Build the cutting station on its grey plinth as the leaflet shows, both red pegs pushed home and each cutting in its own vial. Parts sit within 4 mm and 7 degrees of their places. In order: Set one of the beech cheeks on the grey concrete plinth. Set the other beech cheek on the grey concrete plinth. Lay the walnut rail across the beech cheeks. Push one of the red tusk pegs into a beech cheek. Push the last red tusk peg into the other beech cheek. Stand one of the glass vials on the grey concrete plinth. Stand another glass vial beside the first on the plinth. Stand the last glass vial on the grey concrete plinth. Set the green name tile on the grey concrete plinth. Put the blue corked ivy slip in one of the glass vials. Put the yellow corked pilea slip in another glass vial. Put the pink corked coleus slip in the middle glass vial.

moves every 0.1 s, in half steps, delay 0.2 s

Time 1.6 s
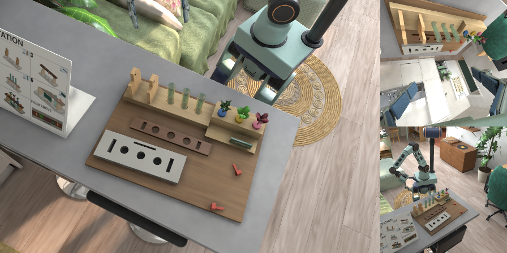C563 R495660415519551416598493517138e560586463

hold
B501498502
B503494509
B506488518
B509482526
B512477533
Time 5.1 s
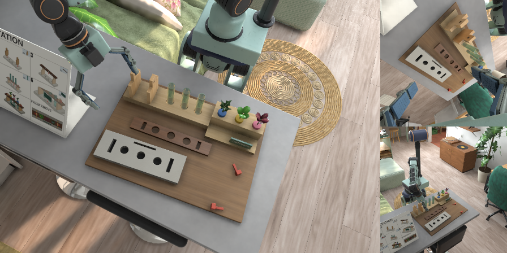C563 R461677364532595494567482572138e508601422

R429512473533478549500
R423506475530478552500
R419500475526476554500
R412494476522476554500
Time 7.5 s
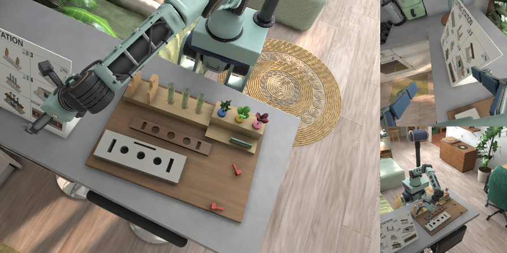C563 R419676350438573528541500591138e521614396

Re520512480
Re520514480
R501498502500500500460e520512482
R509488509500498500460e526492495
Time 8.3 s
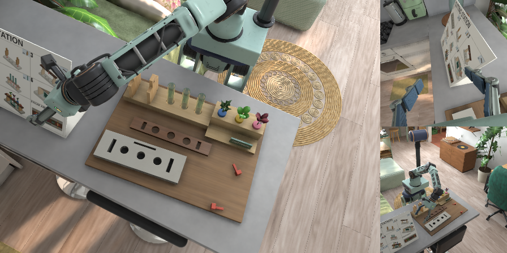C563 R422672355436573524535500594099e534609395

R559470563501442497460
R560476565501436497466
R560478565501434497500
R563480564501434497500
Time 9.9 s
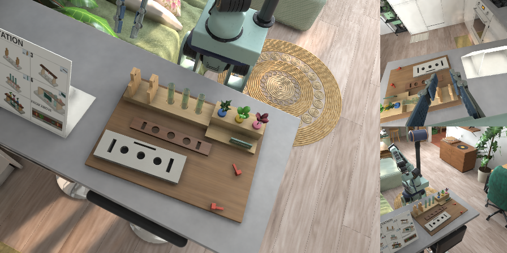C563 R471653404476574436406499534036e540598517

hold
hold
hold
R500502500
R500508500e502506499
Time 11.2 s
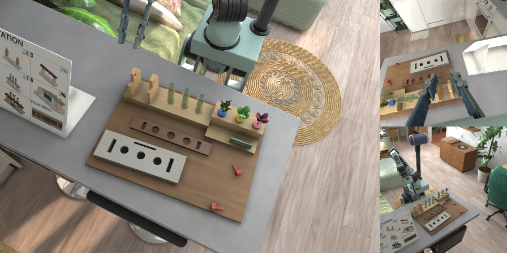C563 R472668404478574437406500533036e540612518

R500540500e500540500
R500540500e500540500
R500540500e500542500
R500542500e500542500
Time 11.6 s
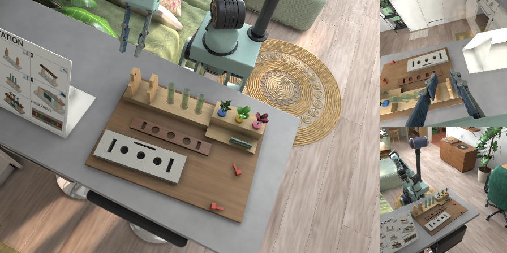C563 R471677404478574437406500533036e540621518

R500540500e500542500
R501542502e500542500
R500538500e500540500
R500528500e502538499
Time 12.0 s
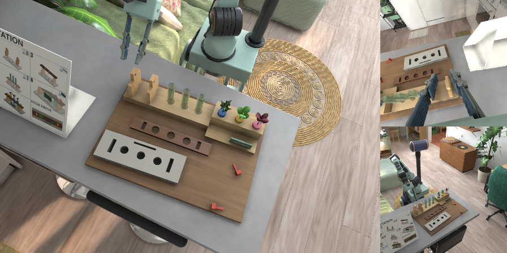C563 R471685404478574437406500533036e540628518

R500516500e502528499
Re500512500
hold
hold
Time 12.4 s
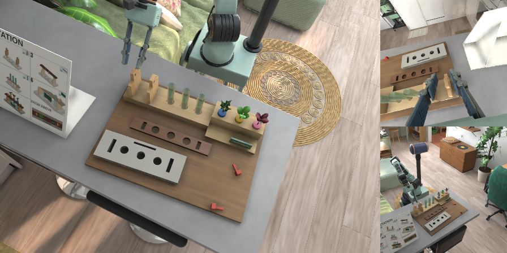C563 R472690405477574437406500533036e541636518

hold
hold
R503520501501502502500
R504542500
R503558501
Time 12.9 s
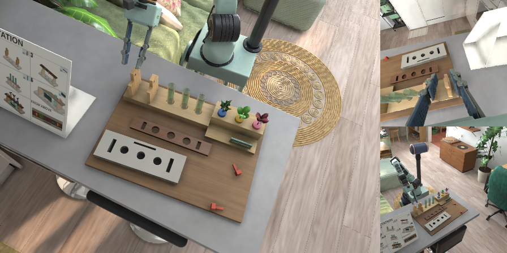C563 R471691405477574437406500534036e541636518

R501566502
R501564502
R502554499
R500540500
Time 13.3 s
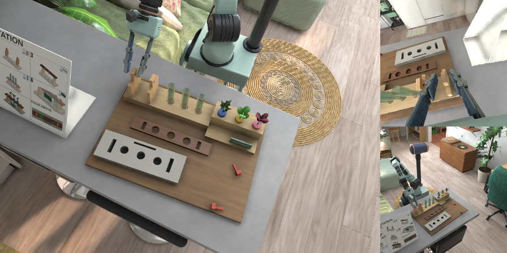C563 R472705405477574437406499534036e540636517

R501528502502500499500
R501514502
R500504500
hold
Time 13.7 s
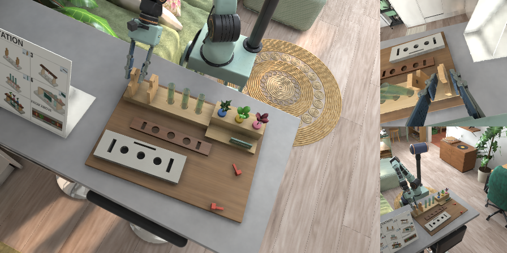C563 R472712405477574437406499534036e538636517

R500500500500500500464
hold
hold
hold
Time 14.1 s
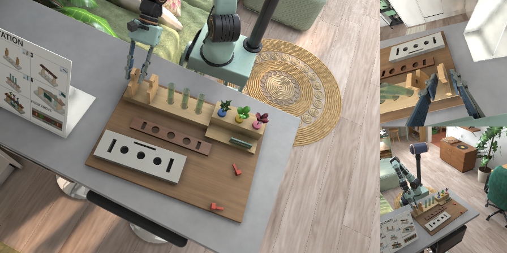C563 R472712405477574437406499534027e538635516

hold
hold
hold
hold
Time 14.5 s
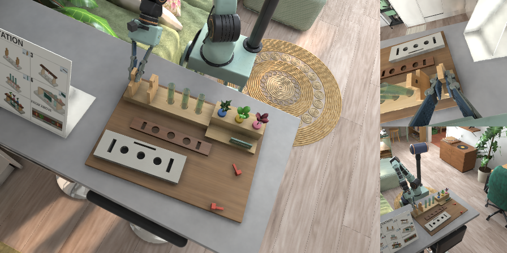C563 R472712405477574437406499534011e538635516

R500482500
R499464498
R499462494502502499500e505496496
R499468483504506498500e504482480
R500478465510512498500
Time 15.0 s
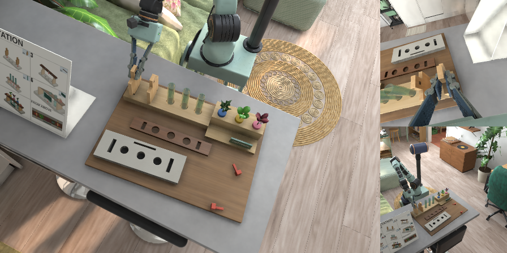C563 R472706404477575438406499535011e539635516

R500490450516518497500
R497500434523520497500
R489504426524518496500
R479504418521512497500
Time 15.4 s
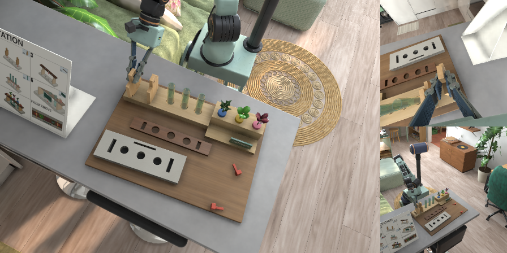C563 R472703394472582450411497545011e542622496

R469504415517504499500
R469502431511498500500
R474498446503494501500
R475496459497494503500
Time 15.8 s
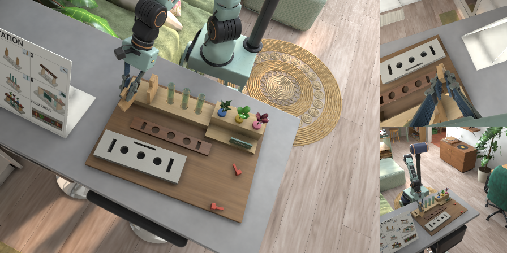C563 R467704378472589463413493549011e543615470

R474498457495494504500
R473506449490490502500e503518422
R472508432481484502500
R475512424475482502500
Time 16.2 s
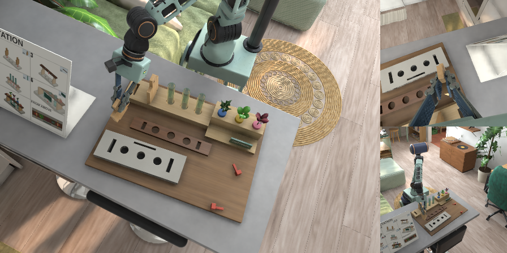C563 R462704368473588461411492544011e553616442

R480512430470484502500
R487510442473488503500
R491508456481492502500
R495508469489496500500
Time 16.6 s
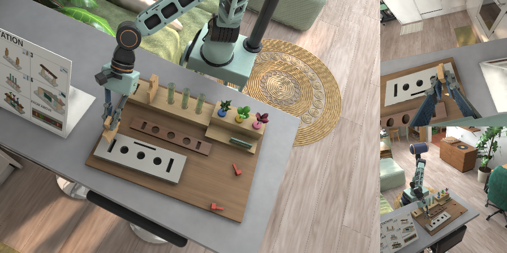C563 R456707351478577441406498533011e545620429

R498502486494498501500
hold
R503498501
hold
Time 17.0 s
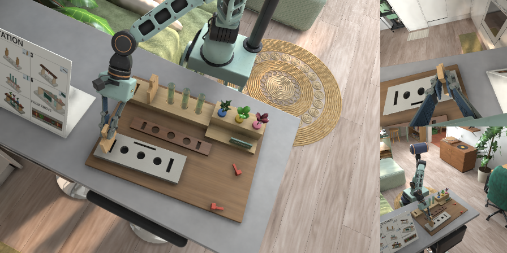C563 R456708347479574436405500531011e543621428

hold
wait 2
R502500499
hold
hold
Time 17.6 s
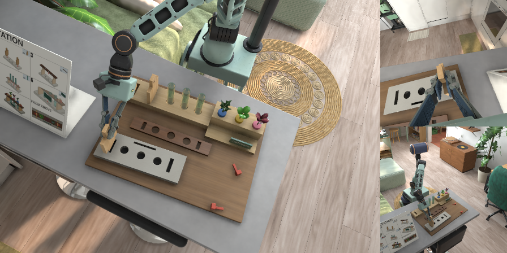C563 R456708347479574436405500531011e543621428

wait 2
R500500500502498499500
R500502500501498497500
R500506500
R500510500
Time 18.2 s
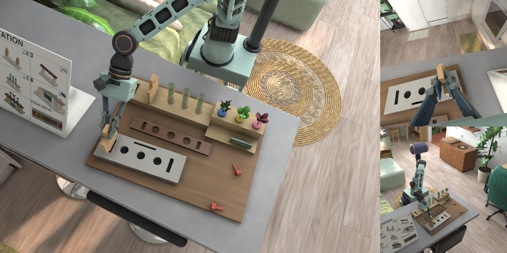C563 R456708347480575437405500530011e543622427

R500510500
R500510500
R501510502
R500510500
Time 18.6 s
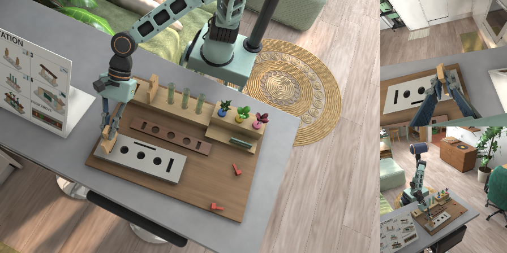C563 R456710347480575436405501530011e542622426

R500510500
R500510500
R501510502
R500510500
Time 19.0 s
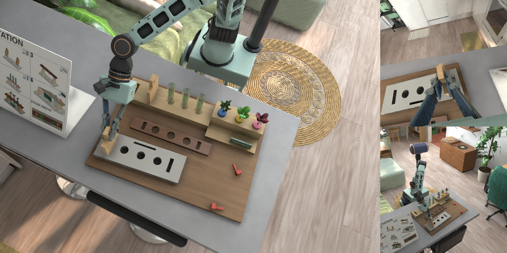C563 R456712347480575436405501530011e542622426

R500506500
hold
hold
R500500500502500499525
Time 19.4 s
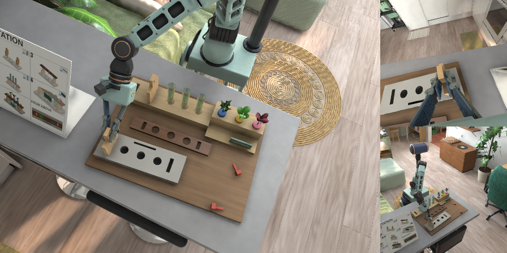C563 R456714347480574436405501530011e542623425

hold
hold
hold
hold
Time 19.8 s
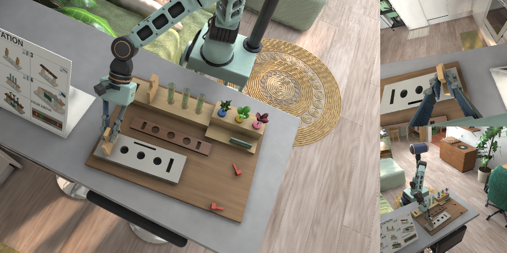C563 R456714347480575437405501530022e542623425

hold
R502490505
R504472514e513490518
R508452523e517484534
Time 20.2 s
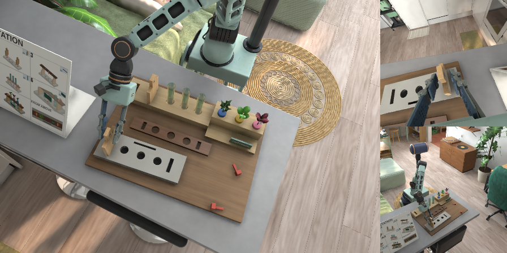C563 R456713347480575437405501530036e542622426

R510436526e519480548
R513432534
R519438542
R531450554
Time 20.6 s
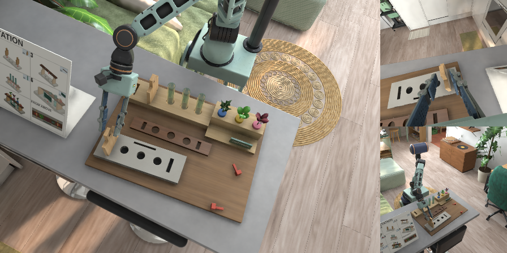C563 R458702352480575437405500531036e546618436

R543464573502500499500
R553476584504502498500
R558486586504502498500
R560492585504502500500
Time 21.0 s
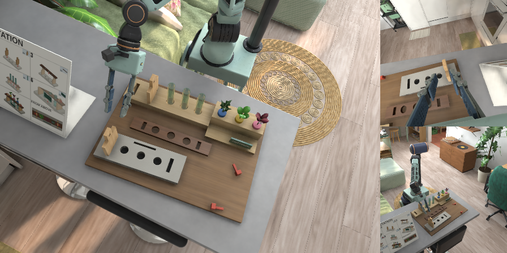C563 R466693366480575437405500531036e547615465

R561498587504502500500
R561504587505502498500
R558508581
R550512568504500498500
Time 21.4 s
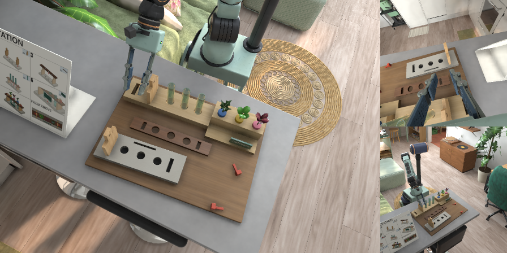C563 R477691382478576439406499533036e551618487

R536512552
R522510530504500498500
R509504511
hold
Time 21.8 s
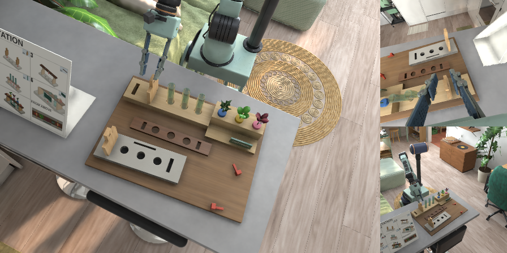C563 R488693398478577440406499534036e562626504

hold
hold
R500526500
R497554499
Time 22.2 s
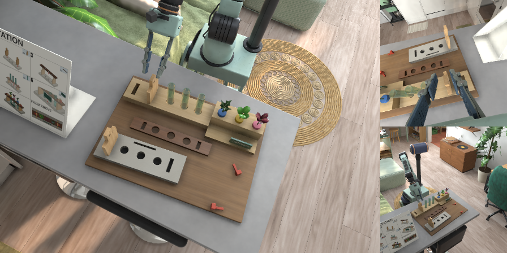C563 R488693399478578441406499534036e562626504

R497568499
R500568500
R501554502
R501536502
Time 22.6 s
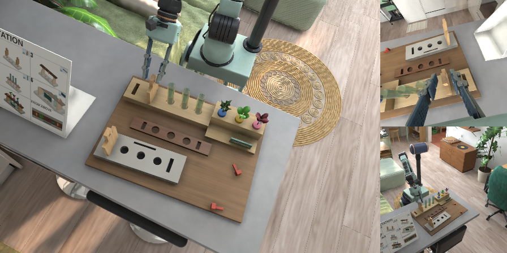C563 R488705398479578441406500534036e558624502

R501516502
R500504500
hold
R500500500500500500464
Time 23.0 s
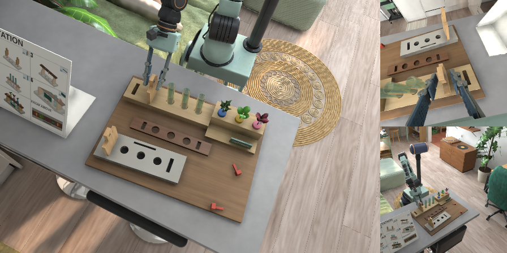C563 R488711399479578441406500534036e557624501

hold
hold
hold
hold
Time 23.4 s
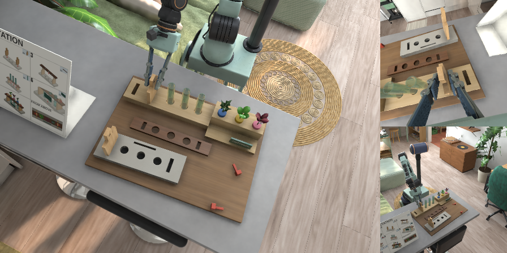C563 R488711399479578441406499534014e557624501

hold
hold
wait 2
Re483508516
Re473514527
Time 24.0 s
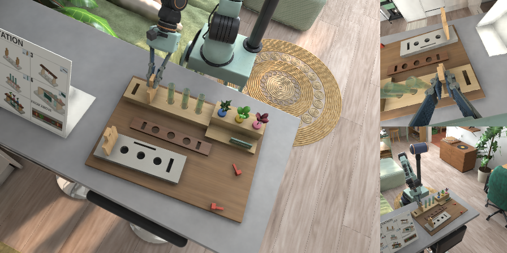C563 R488711399479578441406499534011e557624501

Re471516528
R500490500e482514523
R500474500e498510516
R502464495e507506506
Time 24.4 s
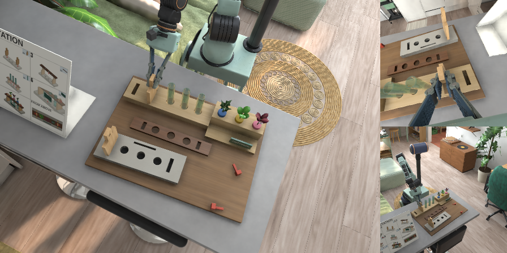C563 R488711399479578441406500534011e552627507

R503464488e505500498
R507472471
R513482446
R520492423
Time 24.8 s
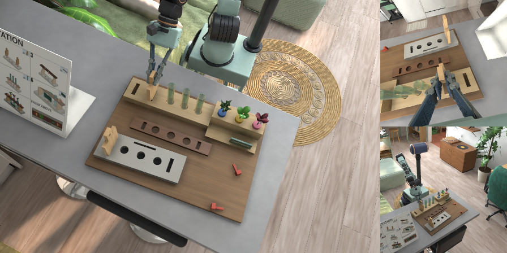C563 R489703396478578441406499534011e552627506

R525496408500498500500
R527500403
R527502398
R528506400498498501500
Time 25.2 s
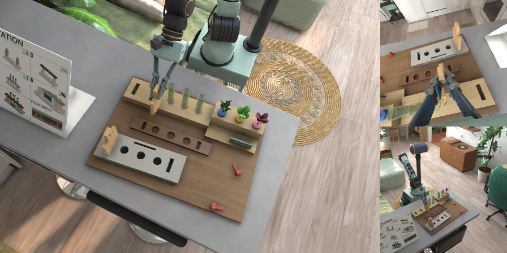C563 R494702377479579442406499533011e549619490

R528508400
R527508403497498499500
R526508401497498499500
R525510404498498501500
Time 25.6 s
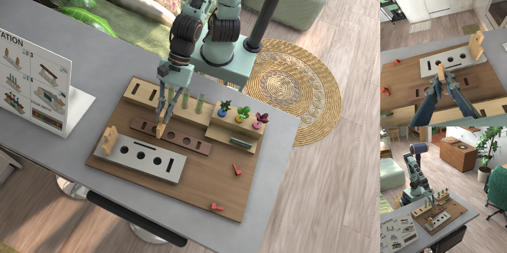C563 R500704355480579441405500532011e549615469

R523510409
R520510421
R514510443
R509506467
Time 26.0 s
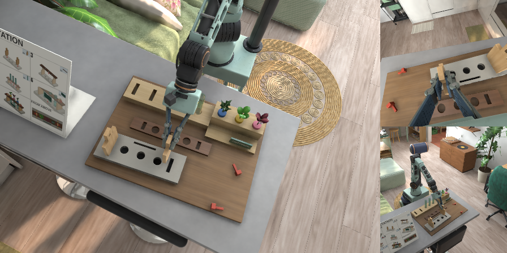C563 R505706335480579441405500531011e552615449

R505500487
hold
hold
hold
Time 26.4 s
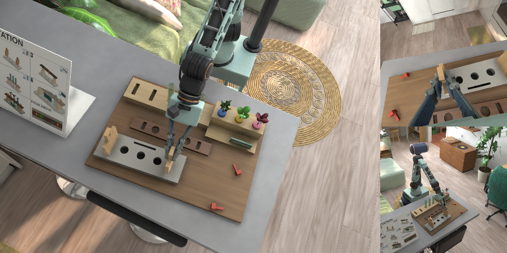C563 R506707331480578441405500531011e553616445

hold
R498500501
hold
R498500501
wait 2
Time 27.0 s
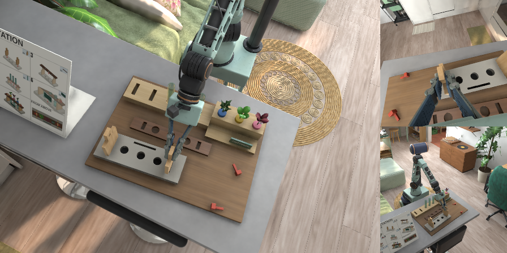C563 R506707331480578441405500531011e552616445

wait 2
R500502500498498501500
R500504500
R500508500
R500510500
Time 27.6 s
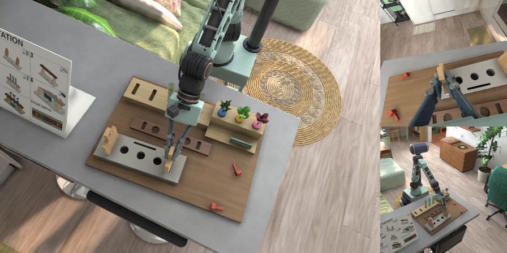C563 R506708331481578440405500530011e552616445

R500512500
R500510500
R502510499
R500512500
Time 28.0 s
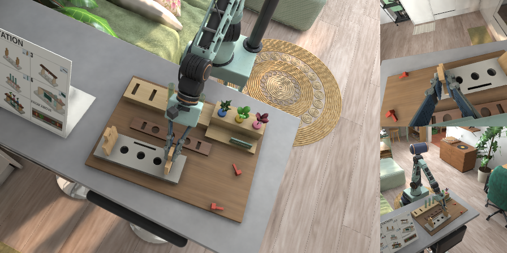C563 R506710331481577440405500530011e552616444

R500512500
R500510500
R500510500
R500508500
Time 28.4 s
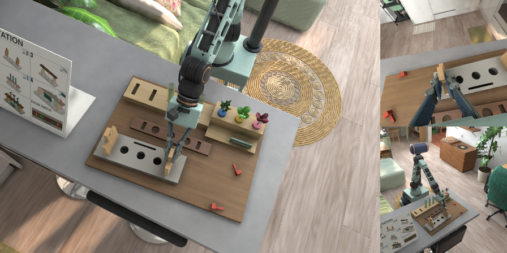C563 R506712331481577440405500530011e552616443

hold
hold
R500502500500500500525
hold
hold
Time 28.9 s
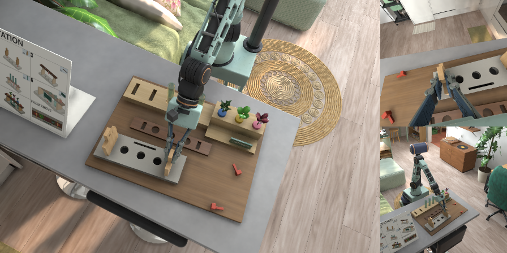C563 R506713330481577440405500530011e552616442

hold
hold
hold
R502488505
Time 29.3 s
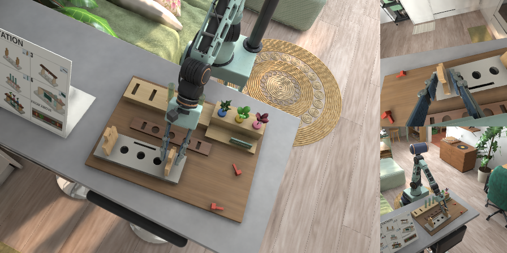C563 R506714331481577440405500530036e552616442

R504468514
R508450523
R510438526
R509434529504496498500
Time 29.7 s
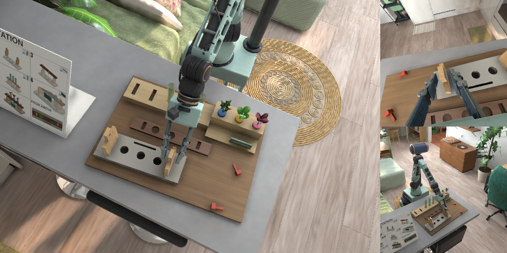C563 R507709333481577440405500530036e552615448

R506442528508486499500
R505456526514472498500
R507466530520458496500
R505480535523446498500
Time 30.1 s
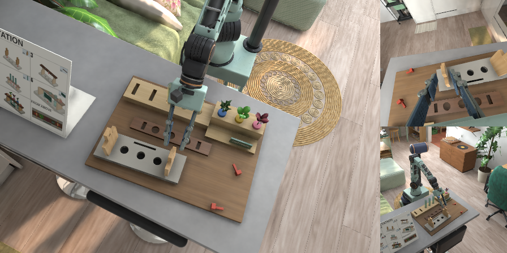C563 R508696339485580442403499524036e550614458

R502498539526440499500
R499514538528436503526
R496530535528434505500
R494540531528434509500e508516415
